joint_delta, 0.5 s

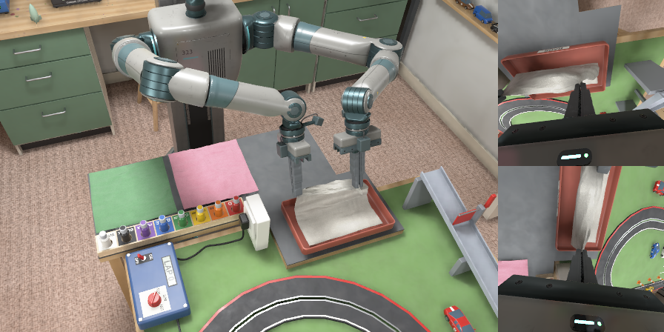R joints 115 -2 -111 82 -85 69 -6, 679 119 133, 39 0 -92, 92 0 39, 2. L joints 93 50 -82 102 76 -85 51, 703 307 122, 39 0 -92, 0 100 0, 3. Torso joints 557. Camera 1376 -290 1130, -62 23 -75, 33 94 1

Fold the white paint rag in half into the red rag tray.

R499498490514504491514498 L488508500518497499509497 T501
